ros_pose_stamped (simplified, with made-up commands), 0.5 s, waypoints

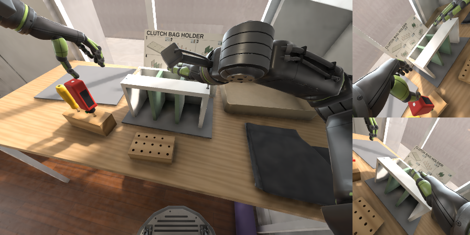R 423 -20 210, 14 23 -96, 97 17 19, 29, tips 56 104 74, 27 143 97, 4 153 102, -18 145 97, -40 123 85. L 483 273 262, 4 -5 -100, -79 61 -6, 68, tips 15 -8 124, 21 -90 126, 4 -92 125, -12 -90 122, -27 -88 109. Base. Head 0 47. Camera 101 2 453, 68 0 -73, 0 -100 0
right_pose: {position: {x: 0.4232, y: -0.0197, z: 0.2104}, orientation: {x: -0.629, y: -0.765, z: -0.136, w: 0.018}}
right_gripper: {position: 0.0292}
right_thumb: {thumb_x: 0.0559, thumb_y: 0.1040, thumb_z: 0.0741}
right_index: {index_x: 0.0271, index_y: 0.1434, index_z: 0.0971}
right_middle: {middle_x: 0.0042, middle_y: 0.1530, middle_z: 0.1020}
right_ring: {ring_x: -0.0177, ring_y: 0.1447, ring_z: 0.0971}
right_little: {little_x: -0.0398, little_y: 0.1229, little_z: 0.0852}
left_pose: {position: {x: 0.4833, y: 0.2730, z: 0.2615}, orientation: {x: -0.443, y: 0.896, z: -0.029, w: 0.006}}
left_gripper: {position: 0.0680}
left_thumb: {thumb_x: 0.0148, thumb_y: -0.0079, thumb_z: 0.1244}
left_index: {index_x: 0.0210, index_y: -0.0898, index_z: 0.1255}
left_middle: {middle_x: 0.0041, middle_y: -0.0920, middle_z: 0.1252}
left_ring: {ring_x: -0.0124, ring_y: -0.0899, ring_z: 0.1216}
left_little: {little_x: -0.0268, little_y: -0.0881, little_z: 0.1095}
base: {forward: 0.0000, left: 0.0000, turn_left: 0.000}
head: {pan: 0.001, tilt: 0.823}

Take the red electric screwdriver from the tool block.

right_pose: {position: {x: 0.4073, y: -0.0300, z: 0.1978}, orientation: {x: -0.592, y: -0.804, z: -0.048, w: -0.033}}
right_gripper: {position: 0.0289}
right_thumb: {thumb_x: 0.0558, thumb_y: 0.1041, thumb_z: 0.0741}
right_middle: {middle_x: 0.0042, middle_y: 0.1528, middle_z: 0.1022}
right_ring: {ring_x: -0.0175, ring_y: 0.1446, ring_z: 0.0975}
right_little: {little_x: -0.0398, little_y: 0.1230, little_z: 0.0851}
left_pose: {position: {x: 0.4619, y: 0.3351, z: 0.2586}, orientation: {x: -0.474, y: 0.881, z: 0.001, w: -0.002}}
left_gripper: {position: 0.0696}
left_thumb: {thumb_x: 0.0148, thumb_y: -0.0052, thumb_z: 0.1244}
left_index: {index_x: 0.0210, index_y: -0.0896, index_z: 0.1256}
left_middle: {middle_x: 0.0039, middle_y: -0.0893, middle_z: 0.1252}
left_ring: {ring_x: -0.0125, ring_y: -0.0895, ring_z: 0.1216}
left_little: {little_x: -0.0277, little_y: -0.0912, little_z: 0.1080}
base: {forward: -0.0001, left: 0.0001, turn_left: 0.000}
head: {pan: -0.001, tilt: 0.822}
